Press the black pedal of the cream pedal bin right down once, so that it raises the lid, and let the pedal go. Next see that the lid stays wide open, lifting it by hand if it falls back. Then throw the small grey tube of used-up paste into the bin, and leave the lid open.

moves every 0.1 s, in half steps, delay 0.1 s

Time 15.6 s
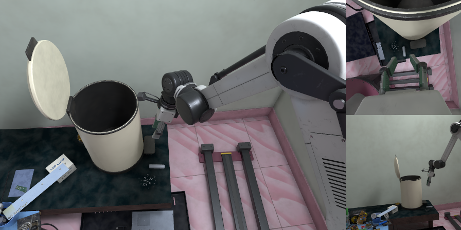C553 R490704381473596489498511599038e551554323

R505636474497500481500
R503634476497500481500
R505628476497502482500
R502616478497500482500
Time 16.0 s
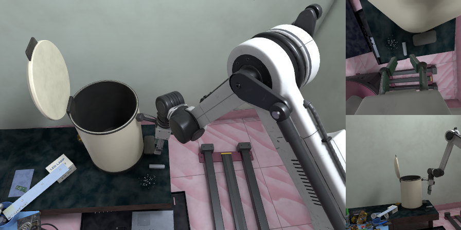C553 R491727377483598488499513599038e542570331

R503590482497500487500
R501562488499500489500
R502534494
hold
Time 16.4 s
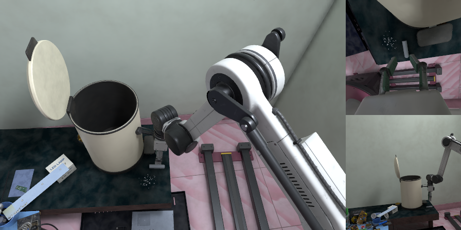C553 R492742374491599486501514599038e535584335

hold
hold
R500510500
R500524500
R500550500
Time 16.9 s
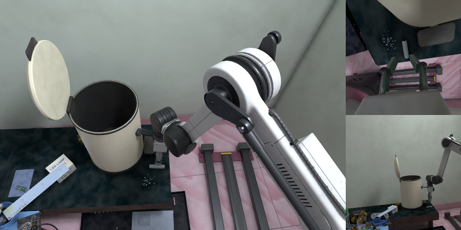C553 R492744374491599487501514599038e534586335

R500568500
R500576500
R500568500
R501554498
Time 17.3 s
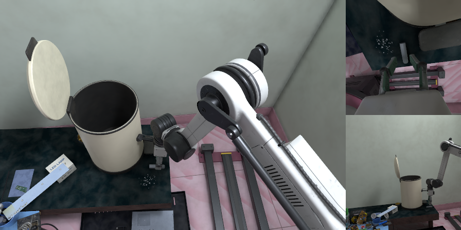C553 R492755374491599487501514599038e532594338

R501540498
R500524500
hold
hold
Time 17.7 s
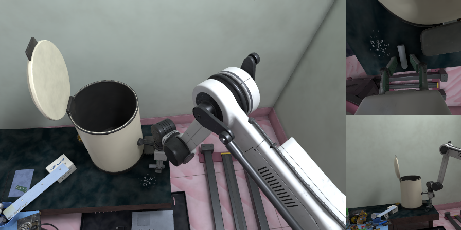C553 R492762374491599487501514599038e530602339

R500502500500500500474
hold
hold
hold
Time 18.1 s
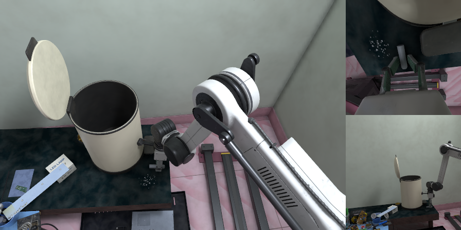C553 R492762374491599487501513599019e530602339

hold
hold
R500500500500500500492
hold
hold
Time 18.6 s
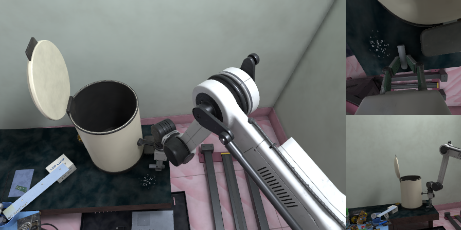C553 R492762374491599487501514599018e530602339

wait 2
R500488500
R500470500
R499438502
R499410504
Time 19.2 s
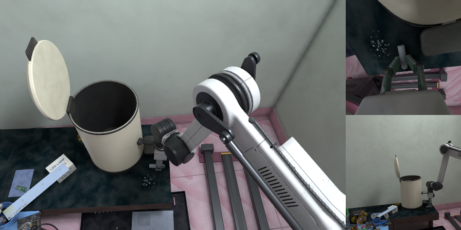C553 R492760374491599487501514599017e530600339

R496386507
R495374509
R492368512
R492366512
